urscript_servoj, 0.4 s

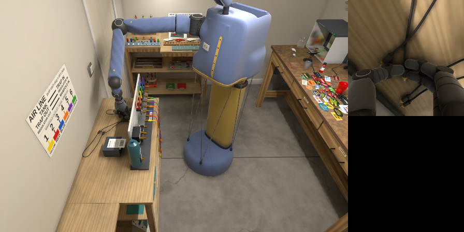R joints 94 38 -127 93 -60 4 -144, 754 -309 853, -8 -3 -100, 32 -95 0, 2, tips 0 -15 158, 15 6 160, -15 13 160. Torso joints 837. Base. Camera 1272 923 2076, -47 -56 -69, -77 64 0
servoj([1.6404, 0.6567, -2.2086, 1.6216, -1.0439, 0.0743, -2.5136])
rq_move(251)
set_thumb([0.000, -0.015, 0.158])
set_index([0.015, 0.006, 0.160])
set_middle([-0.015, 0.013, 0.160])
set_torso([0.837])
set_base([0.000, 0.000, 0.0000])

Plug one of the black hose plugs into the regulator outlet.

servoj([1.6496, 0.6596, -2.2065, 1.6279, -1.0524, 0.0791, -2.5131])
rq_move(255)
set_thumb([0.000, 0.002, 0.147])
set_index([0.015, -0.008, 0.151])
set_middle([-0.015, -0.001, 0.152])
set_base([0.000, 0.000, -0.0004])
